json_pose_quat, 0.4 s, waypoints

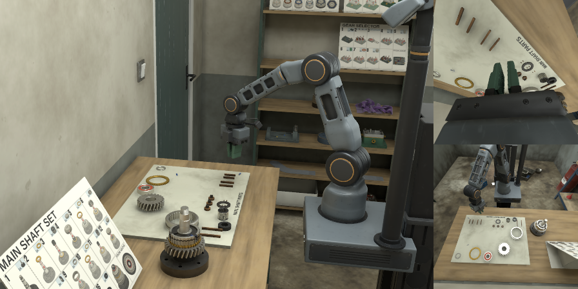R 438 -178 155, 0 1 -100, -78 62 1, 11. Base. Camera 269 1510 793, 13 -93 -34, -99 -15 2
{"arm": {"position": [0.438, -0.178, 0.155], "rotation": [0.001, -0.436, 0.900, 0.006], "gripper": 0.011}, "base": [0.000, 0.000, 0.000]}

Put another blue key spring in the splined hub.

{"arm": {"position": [0.426, -0.316, 0.069], "rotation": [-0.002, -0.515, 0.857, -0.001]}}
